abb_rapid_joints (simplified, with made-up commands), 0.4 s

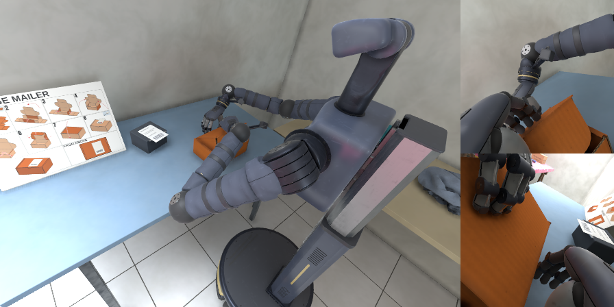R joints 56 21 -52 62 96 -80 -58, 565 -60 45, -21 15 -97, 4 99 14, 46, tips 15 16 124, 21 77 125, 4 78 125, -13 78 122, -28 79 109. L joints 39 29 -63 131 12 -68 59, 438 -44 132, 22 -40 -89, -83 39 -39, 61, tips 17 -9 125, 21 -85 125, 4 -85 125, -13 -81 122, -27 -81 109. Torso joints 671. Base. Camera -30 614 703, 43 -62 -65, -73 -67 15
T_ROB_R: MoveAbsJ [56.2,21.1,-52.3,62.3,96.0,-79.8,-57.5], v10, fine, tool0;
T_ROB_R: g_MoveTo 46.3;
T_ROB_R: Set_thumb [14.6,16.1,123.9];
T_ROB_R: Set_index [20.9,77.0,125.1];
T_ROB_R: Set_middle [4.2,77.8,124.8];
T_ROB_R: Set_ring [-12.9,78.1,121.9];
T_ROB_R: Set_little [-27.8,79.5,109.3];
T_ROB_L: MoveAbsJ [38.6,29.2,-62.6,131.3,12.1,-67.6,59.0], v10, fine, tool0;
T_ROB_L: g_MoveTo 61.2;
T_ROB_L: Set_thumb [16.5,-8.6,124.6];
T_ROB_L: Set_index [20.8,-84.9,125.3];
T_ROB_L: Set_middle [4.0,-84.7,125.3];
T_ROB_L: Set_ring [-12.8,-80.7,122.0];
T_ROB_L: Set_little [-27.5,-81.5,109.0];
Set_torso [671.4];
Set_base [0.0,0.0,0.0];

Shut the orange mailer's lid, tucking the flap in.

T_ROB_R: MoveAbsJ [56.3,20.9,-52.4,61.9,96.0,-79.8,-57.6], v10, fine, tool0;
T_ROB_R: g_MoveTo 46.2;
T_ROB_R: Set_thumb [14.7,16.4,123.8];
T_ROB_R: Set_index [20.9,76.9,125.0];
T_ROB_R: Set_middle [4.3,77.6,124.8];
T_ROB_R: Set_ring [-12.8,78.6,121.8];
T_ROB_R: Set_little [-27.4,80.0,109.2];
T_ROB_L: MoveAbsJ [39.5,28.6,-61.9,130.4,17.7,-72.5,58.8], v40, fine, tool0;
T_ROB_L: g_MoveTo 42.9;
T_ROB_L: Set_thumb [14.7,-14.6,124.6];
T_ROB_L: Set_index [20.7,-78.5,125.2];
T_ROB_L: Set_middle [4.0,-82.3,125.2];
T_ROB_L: Set_ring [-12.7,-79.6,122.0];
T_ROB_L: Set_little [-27.5,-80.3,109.0];
